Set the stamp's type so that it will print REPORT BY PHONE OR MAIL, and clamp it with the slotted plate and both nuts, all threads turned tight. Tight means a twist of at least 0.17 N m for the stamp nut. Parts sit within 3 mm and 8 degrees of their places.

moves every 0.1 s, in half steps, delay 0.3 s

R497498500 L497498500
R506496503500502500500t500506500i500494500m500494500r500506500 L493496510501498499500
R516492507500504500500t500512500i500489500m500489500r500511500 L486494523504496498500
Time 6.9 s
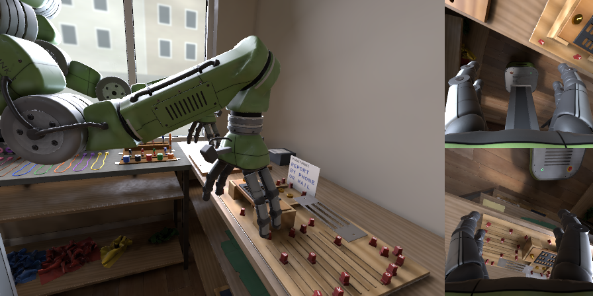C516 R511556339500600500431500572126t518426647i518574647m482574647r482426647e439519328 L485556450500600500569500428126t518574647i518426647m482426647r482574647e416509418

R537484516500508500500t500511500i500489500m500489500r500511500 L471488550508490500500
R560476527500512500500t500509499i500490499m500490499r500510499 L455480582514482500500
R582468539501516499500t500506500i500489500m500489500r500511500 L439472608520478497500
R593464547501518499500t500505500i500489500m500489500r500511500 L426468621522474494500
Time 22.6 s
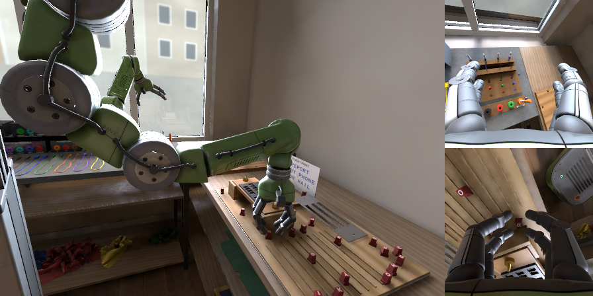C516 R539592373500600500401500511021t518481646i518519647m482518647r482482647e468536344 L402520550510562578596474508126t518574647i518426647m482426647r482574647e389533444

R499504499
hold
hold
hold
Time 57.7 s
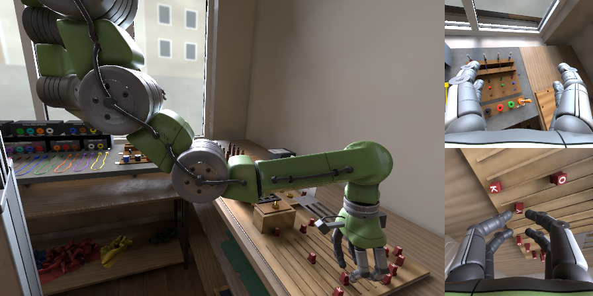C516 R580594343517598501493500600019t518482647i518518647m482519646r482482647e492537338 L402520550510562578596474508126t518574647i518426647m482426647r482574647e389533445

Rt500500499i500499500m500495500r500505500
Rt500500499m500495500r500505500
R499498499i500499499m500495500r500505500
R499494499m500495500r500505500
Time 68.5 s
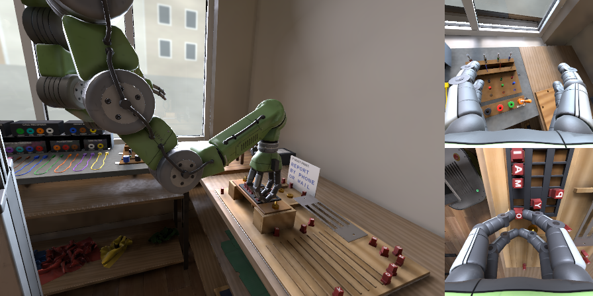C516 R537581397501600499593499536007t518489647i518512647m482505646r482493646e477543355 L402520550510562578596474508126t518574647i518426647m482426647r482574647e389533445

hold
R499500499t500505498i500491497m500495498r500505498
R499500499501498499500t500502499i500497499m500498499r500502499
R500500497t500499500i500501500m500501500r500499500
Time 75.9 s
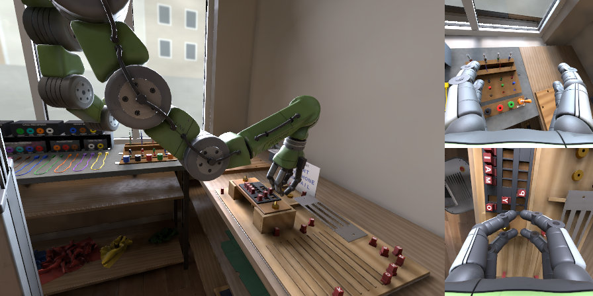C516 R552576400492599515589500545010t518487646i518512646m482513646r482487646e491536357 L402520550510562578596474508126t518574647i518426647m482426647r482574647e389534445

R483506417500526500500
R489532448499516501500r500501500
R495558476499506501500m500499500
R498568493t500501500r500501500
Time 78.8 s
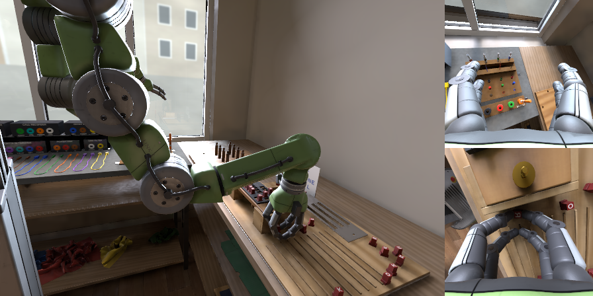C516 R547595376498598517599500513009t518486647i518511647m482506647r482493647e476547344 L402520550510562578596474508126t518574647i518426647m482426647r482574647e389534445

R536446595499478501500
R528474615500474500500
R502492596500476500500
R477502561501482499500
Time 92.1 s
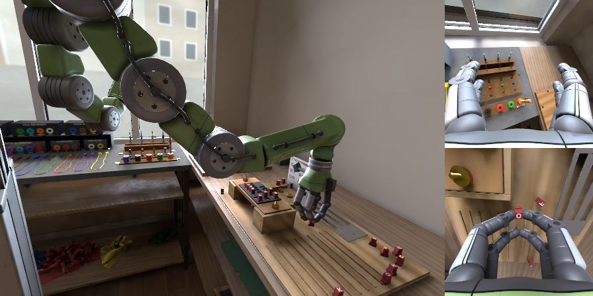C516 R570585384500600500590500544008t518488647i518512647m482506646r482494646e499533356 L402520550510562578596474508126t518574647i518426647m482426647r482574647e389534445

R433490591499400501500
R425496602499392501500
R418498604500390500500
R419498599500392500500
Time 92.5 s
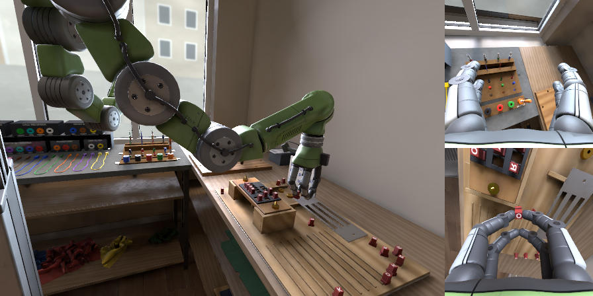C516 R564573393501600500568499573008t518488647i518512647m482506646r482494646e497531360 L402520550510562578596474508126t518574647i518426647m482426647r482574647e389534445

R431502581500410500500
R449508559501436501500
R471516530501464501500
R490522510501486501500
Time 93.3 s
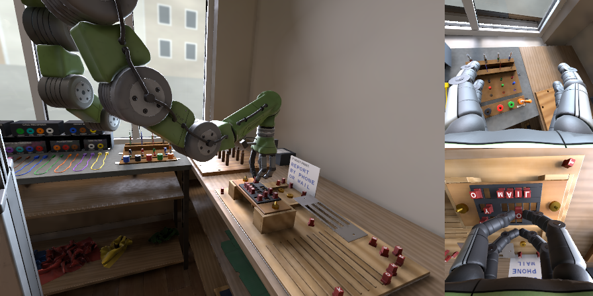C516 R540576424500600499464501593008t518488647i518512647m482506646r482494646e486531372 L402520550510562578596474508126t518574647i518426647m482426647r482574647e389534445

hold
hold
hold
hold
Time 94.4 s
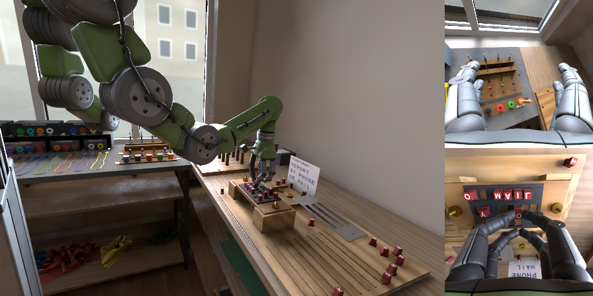C516 R540580424499600503464497593008t518488647i518512647m482506646r482494646e486533370 L402520550510562578596474508126t518574647i518426647m482426647r482574647e389534445

hold
hold
hold
Rt500503499i500495499m500497499r500503499
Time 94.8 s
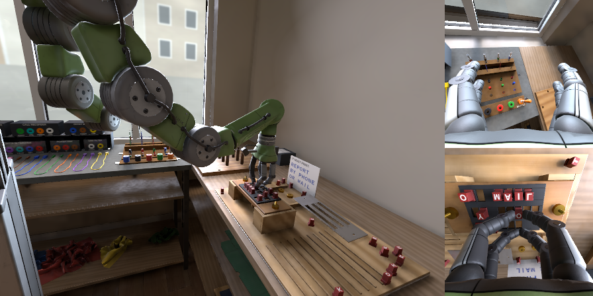C516 R540582424498600504463496593008t518488647i518512647m482506646r482494646e486534369 L402520550510562578596474508126t518574647i518426647m482426647r482574647e389534445

R499498499500498500500t500499500i500499500m500499500r500501500
Ri500501500m500501500r500499500
R499498499500500500500t500499500i500501500m500502500r500498500
R500498497500502500500t500498500i500502500m500502500r500498500
R500496497t500497500i500503500m500503500r500497500
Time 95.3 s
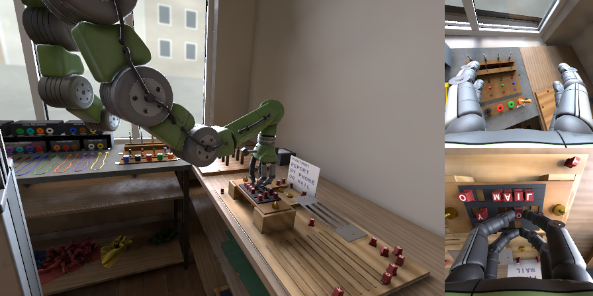C516 R540582424498600504463496593009t518488647i518512647m482506646r482494646e486534370 L402520550510562578596474508126t518574647i518426647m482426647r482574647e389534445

R498492496t500494500i500506499m500509500r500491500
R498486496t500497500i500504499m500509500r500491500
R500476497
R499466499m500504500
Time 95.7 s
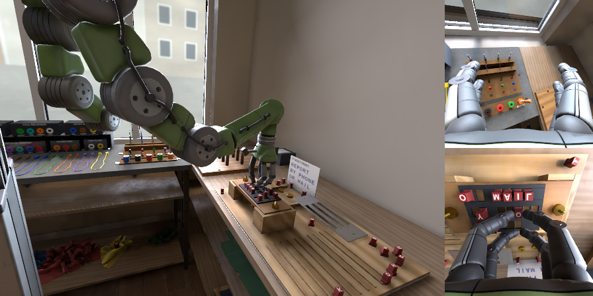C516 R540582424498600504463496593014t518485647i518515647m482509646r482491646e486534370 L402520550510562578596474508126t518574647i518426647m482426647r482574647e389534445

R499470499
R499480499
R500490497
hold
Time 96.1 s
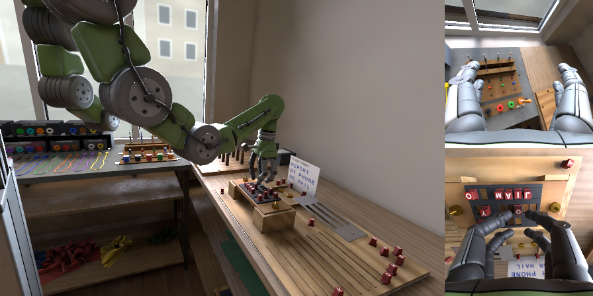C516 R540577424498600504463496593021t518482647i518518646m482517646r482483646e486532370 L402520550510562578596474508126t518574647i518426647m482426647r482574647e389534445

hold
hold
B503500500
B511499500
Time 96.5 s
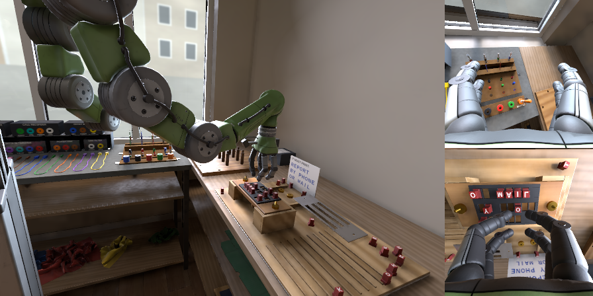C516 R540575424498600504463496593021t518482647i518518646m482518646r482482646e486532370 L402520550510562578596474508126t518574647i518426647m482426647r482574647e389534445

B523497500
B534496500
B542496500
B547495500
B548495500
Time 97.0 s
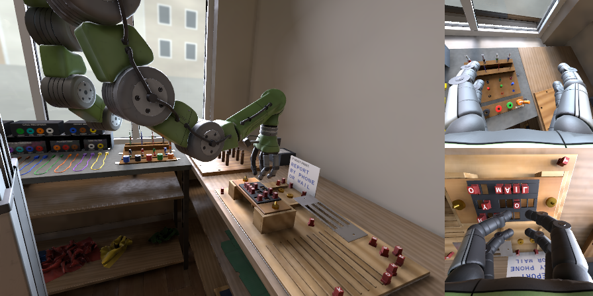C516 R542574426498600504463496593021t518482647i518518646m482518646r482482646e490531373 L404519552510561578596474508126t518574647i518426647m482426647r482574647e393534448

B545495500
B539496500
B531497500
B519498500
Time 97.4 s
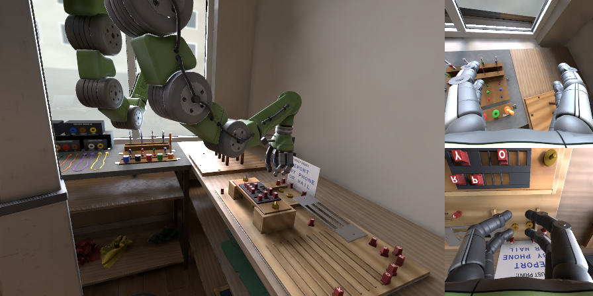C516 R560575438498600503463496593021t518482647i518518646m482518646r482482646e506531384 L422520564510562578596475508126t518574647i518426647m482426647r482574647e409534459

B508499500
hold
hold
hold
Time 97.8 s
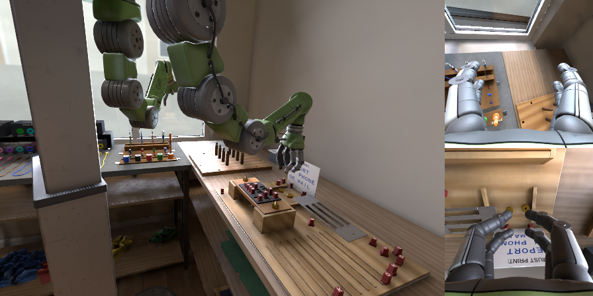C516 R571575446498600504463496593021t518482647i518518646m482518646r482482646e517532392 L434520572510562578596475508126t518574647i518426647m482426647r482574647e420534467

hold
hold
hold
hold
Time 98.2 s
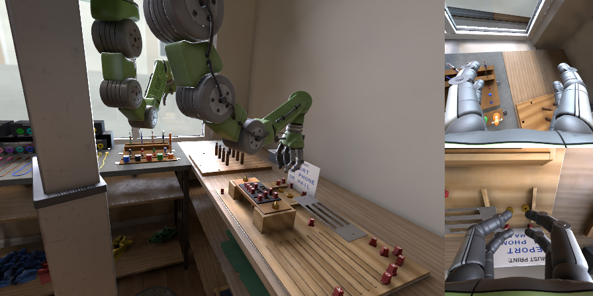C516 R570574445498600504463496593021t518482647i518518646m482518646r482482646e517532392 L432519571510562578596474508126t518574647i518426647m482426647r482574647e420534467

hold
hold
R498494496
R501492499
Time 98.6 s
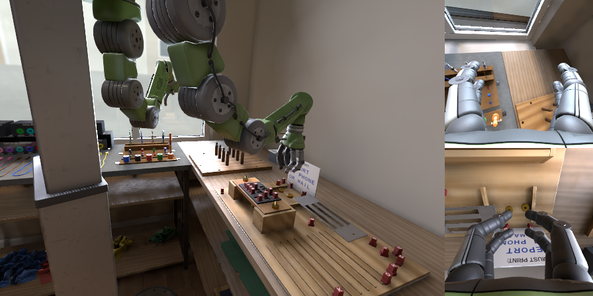C516 R571575446498600504463496593021t518482647i518518646m482518646r482482646e518532392 L434520572510562578596474508126t518574647i518426647m482426647r482574647e420534467

R501494501
R499498507501496496500
R499500524505484486500
R501506545509474476500
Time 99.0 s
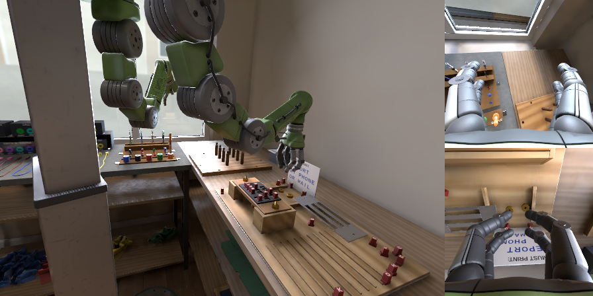C516 R571574446498600504463496593021t518482647i518518646m482518646r482482646e518531392 L433520572510562578596474508126t518574647i518426647m482426647r482574647e420534467

R503532566515464467500
R503558578519456463500
R503566572522458466500
R503560561522464471500
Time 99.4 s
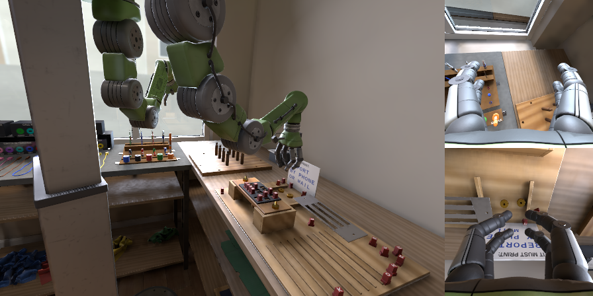C516 R571574450504600506456496590021t518482647i518518646m482518646r482482646e515533393 L433520572510562578596474508126t518574647i518426647m482426647r482574647e420534467

R501548537517478483500
R500534514511490491500
R500522503
R500514497
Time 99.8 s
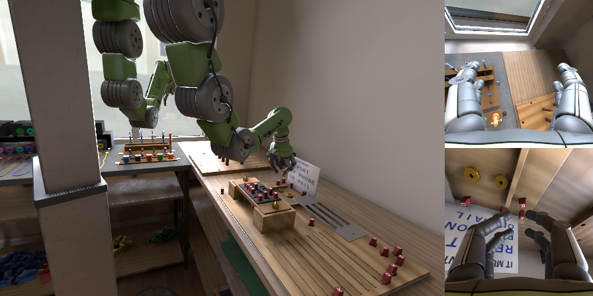C516 R573587468525594525429500570021t518482647i518518646m482518646r482482646e509538392 L433520572510562578596474508126t518574647i518426647m482426647r482574647e420534467

R500506497
R500504497
hold
hold
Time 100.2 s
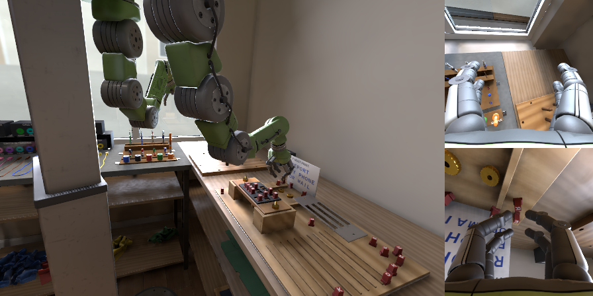C516 R573592470527591530426500567021t518482647i518518646m482518646r482482646e507540391 L433520572510562578596474508126t518574647i518426647m482426647r482574647e420534467

hold
R498512496500496500500t500506499i500496500m500496500r500504500
R497524494499494499500
R498518496t500505500i500496500m500496500
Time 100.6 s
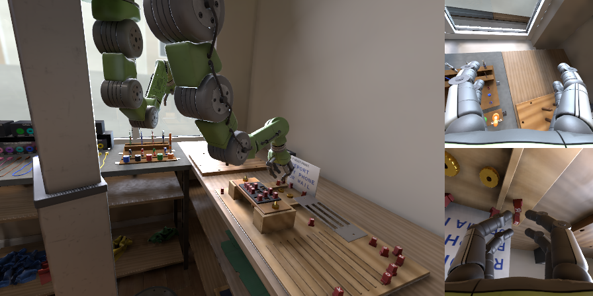C516 R573593470527591530426500567021t518482647i518518646m482518646r482482646e507540391 L433520572510562578596474508126t518574647i518426647m482426647r482574647e420534467

R500504497500498500500t500504500i500496500m500496500r500504500
R500498497t500504500i500496500m500496500r500504500 L500498497
Rt500499500i500501500m500496500r500504500
Rt500499500m500495500r500504500
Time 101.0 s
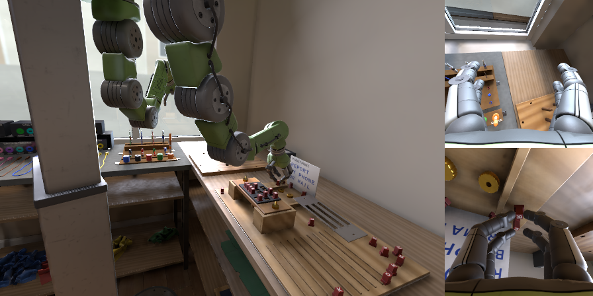C516 R573597470527591530424501565011t518488646i518515646m482514646r482486646e507541390 L433520572510562578596474508126t518574647i518426647m482426647r482574647e420534467

Ri500500499m500495500r500504500
Rm500495500r500504500
R499494499m500495500r500504500
R499480499t500502499i500499499m500498499r500501499
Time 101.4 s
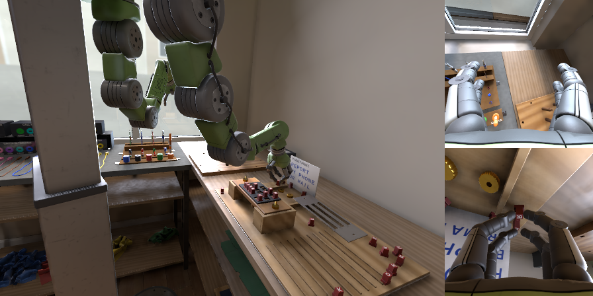C516 R573597470526592530424500565012t518488647i518515647m482509646r482490646e507540390 L433520572510562578596474508126t518574647i518426647m482426647r482574647e420534467

R500462497t500506498i500493498m500494497r500506497
R498434496500502500500t500507497i500491497m500492495r500508496
R495412487500508500500t500506498m500493497
R485406469500526500500m500493497
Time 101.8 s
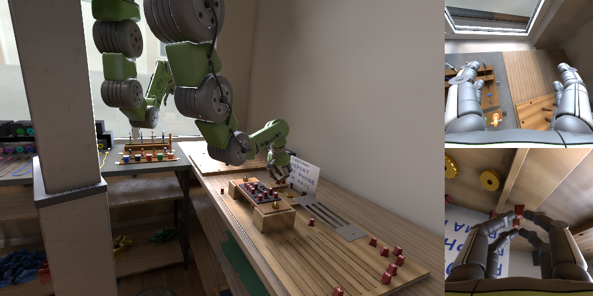C516 R573594470527591531424500565010t518488646i518515646m482506647r482492646e507540390 L433520572510562578596474508126t518574647i518426647m482426647r482574647e420534467

R473418444500548500500
R454446412500576500500
R441474388499600501500
R433490373499612501500
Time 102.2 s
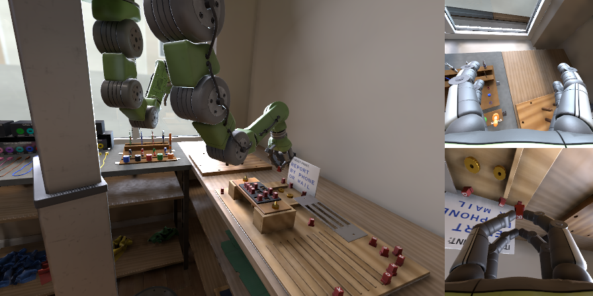C516 R571576465531591527433500574008t518490646i518513646m482505646r482493646e506540390 L433520572510562578596474508126t518574647i518426647m482426647r482574647e420534467

R433498370499614501500
R441502388499600501500
R448502406499584501500
R453502416497578500500
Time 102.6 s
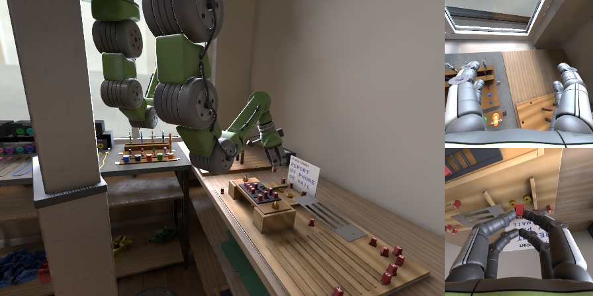C516 R558571441541591501499500600008t518490646i518513646m482505646r482493646e496544382 L433520572510562578596474508126t518574647i518426647m482426647r482574647e420534467

R457502423497570500500
R460500429499564501500
R459500430499560501500
R460500434500558500500
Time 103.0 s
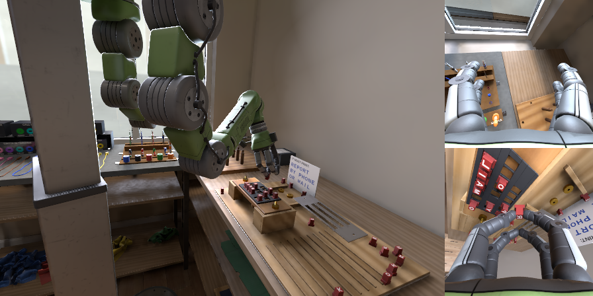C516 R549571423535591479552499586008t518490646i518513646m482505646r482493646e491544374 L433520572510562578596474508126t518574647i518426647m482426647r482574647e420534467

R465502441500554500500
R473508453499544501500
R485518472499524501500e493484487
R494522489500508500500e496500493
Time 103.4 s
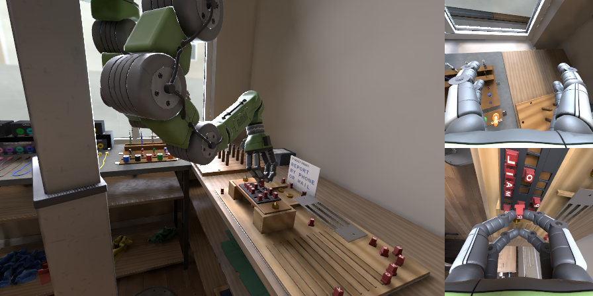C516 R539571406521591465587499550008t518490646i518513646m482505646r482493646e486531365 L433520572510562578596474508126t518574647i518426647m482426647r482574647e420534467

R499520499e499504499
R499512499
R500506497
hold
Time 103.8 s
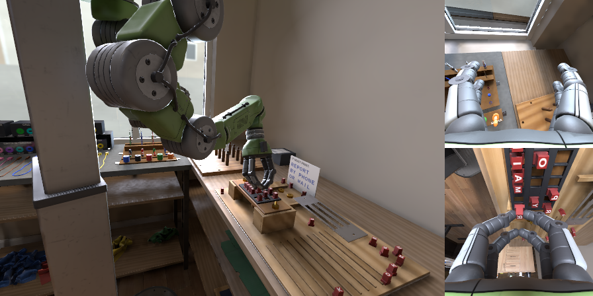C516 R536575401515591462593500536008t518490646i518513646m482505646r482493646e484527362 L433520572510562578596474508126t518574647i518426647m482426647r482574647e420534467

hold
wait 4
R499508499500498500500
R497514500500496500500
R497514500
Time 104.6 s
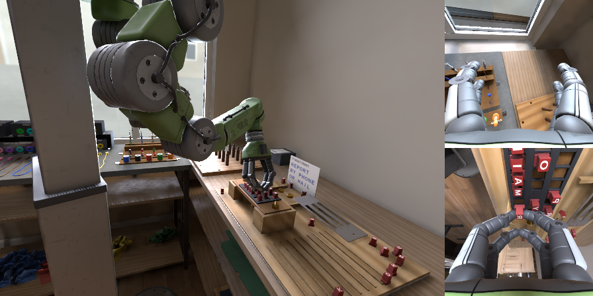C516 R536576401515591462593500536008t518490646i518513646m482505646r482493646e483528362 L433520572510562578596474508126t518574647i518426647m482426647r482574647e420534467

R499512499
R500510497
R500506497
hold
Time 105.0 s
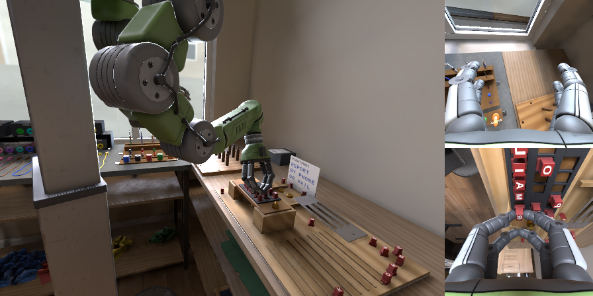C516 R535579402515591462593500538008t518490646i518513646m482505646r482493646e483530362 L433520572510562578596474508126t518574647i518426647m482426647r482574647e420534467

hold
hold
Rt500504499i500494498m500495498r500505498
R500500500500498500500t500501499i500498499m500498499r500502499
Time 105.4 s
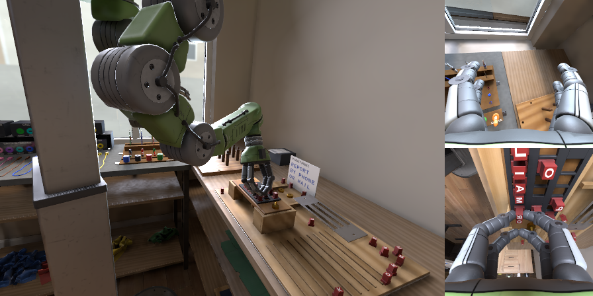C516 R535580402515591462593500538008t518490646i518513646m482505646r482493646e483531361 L433520572510562578596474508126t518574647i518426647m482426647r482574647e420534467

Rt500499500i500501500m500501500r500499500
R500500497500500500500i500502500m500501500r500499500
Rt500499500i500503500m500502500r500498500
R500496497500502500500t500498500i500504501m500502500r500497500
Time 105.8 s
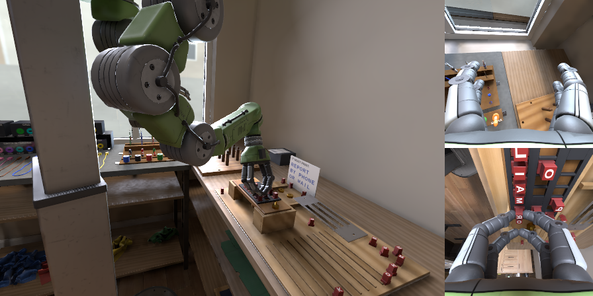C516 R535580402516591462592500539009t518488647i518513646m482506646r482493646e483531361 L433520572510562578596474508126t518574647i518426647m482426647r482574647e420534467

R500482497t500494500i500508501m500507500r500492500
R501470499500500500500i500508501m500510500r500491500
R506460508501492501500i500504501e504464507 Le500502500
R515458522504484501500i500499500r500496501
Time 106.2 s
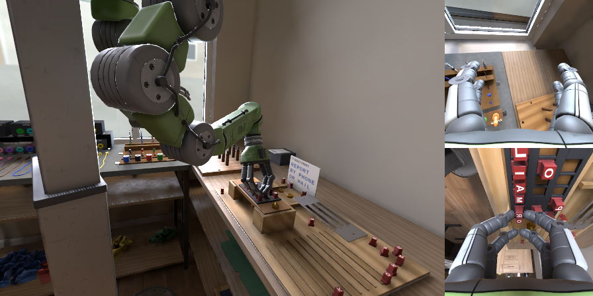C516 R535579402515591462593500538014t518486647i518516646m482508646r482490646e483531361 L433520572510562578596474508126t518574647i518426647m482426647r482574647e420534467

R531472546506468503500i500497500
R544490567507454504500e526504539
R559496584510442507500e532504547
R566496593512434508500 Le500498500
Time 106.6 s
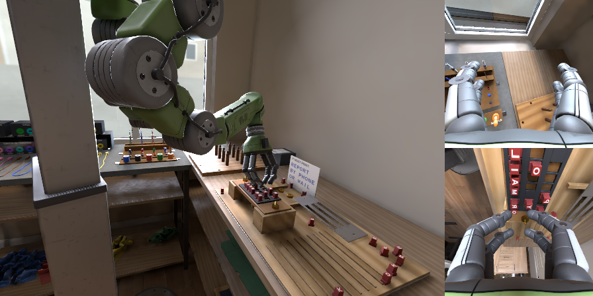C516 R538571406518592465589500546023t518481647i518521647m482517646r482482646e484525363 L433520572510562578596474508126t518574647i518426647m482426647r482574647e420534467

R569494596512430511500
R570496595510430512500
R574512593509430511500
R576532592507430513500
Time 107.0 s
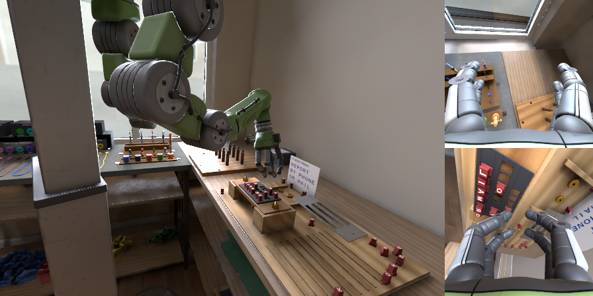C516 R551571425524595480561501579021t518481647i518519647m482518646r482482647e491525373 L433520572510562578596474508126t518574647i518426647m482426647r482574647e420534468

R571558590506432514500
R566576585505434513500
R557578571504446510500
R548566554504460507500
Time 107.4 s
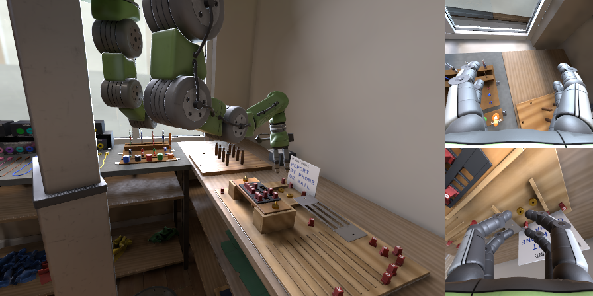C516 R566576446519598495515502599021t518481647i518519647m482518646r482482647e504524387 L433520572510562578596474508126t518574647i518426647m482426647r482574647e420534467

R530548532503476503500
R516532512503488500500
R504522501503496500500
R501514499
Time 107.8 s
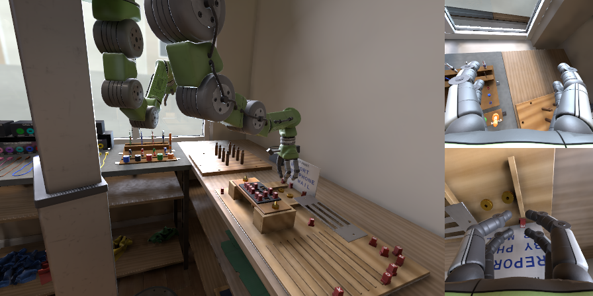C516 R577591460512599501479501598021t518481647i518519647m482518646r482482647e518520400 L433520572510562578596474508126t518574647i518426647m482426647r482574647e420534467

R501506499
R500504497
hold
R500500497
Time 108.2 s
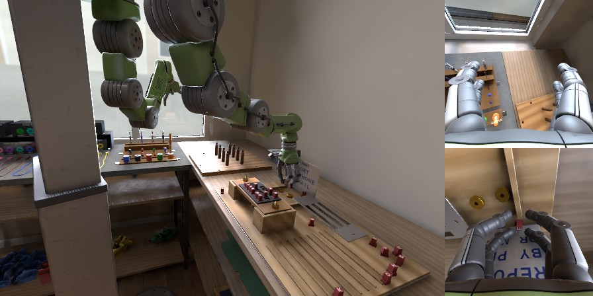C516 R579595462512599503476500597021t518481647i518519647m482518646r482482647e521519403 L433520572510562578596474508126t518574647i518426647m482426647r482574647e420534467

hold
hold
R498510496500500503500t500503500i500497500m500498501r500503500
R497520497t500505500i500495500m500496501r500506500
R499514499t500505500i500495500m500496500
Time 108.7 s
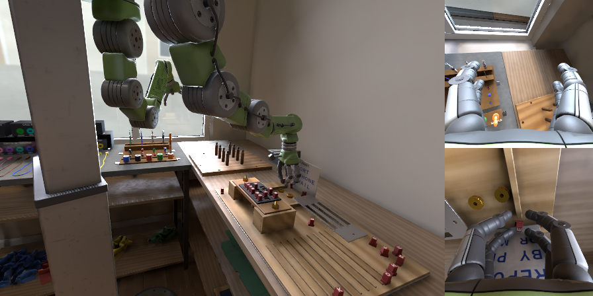C516 R579596462512599503476500597021t518481647i518519647m482518646r482482647e521519403 L433520572510562578596474508126t518574647i518426647m482426647r482574647e420534467

Rt500501500i500499500m500498500r500502500
R500498497500500500500t500505499i500494498m500493498r500507498
Rt500502500i500498500m500498500r500501500
Rt500503499i500496499m500496498r500505498
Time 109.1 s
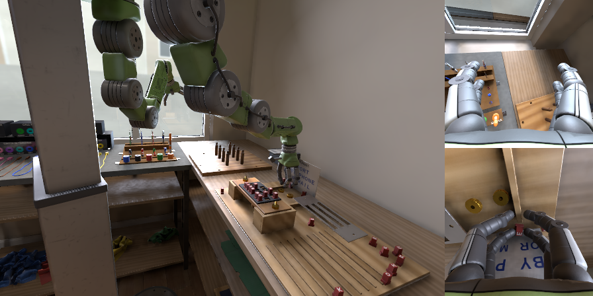C516 R579599462510599502476500597013t518486647i518515647m482515647r482486647e522519403 L433520572510562578596474508126t518574647i518426647m482426647r482574647e420534467

Rt500499500i500500501m500499500r500501500
hold
Rm500498500
hold
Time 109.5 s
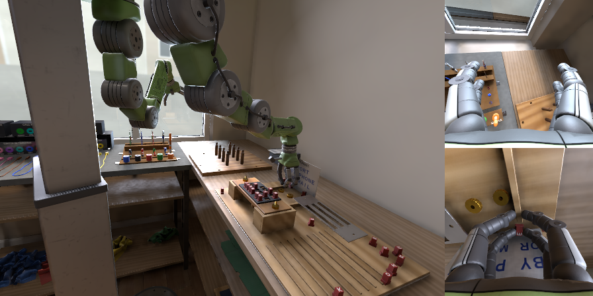C516 R579599461510599502476500597007t518488646i518512646m482513647r482488647e522519404 L433520572510562578596474508126t518574647i518426647m482426647r482574647e420534467

Rt500501500
Rm500497499
hold
Rt500502500i500497500m500498499
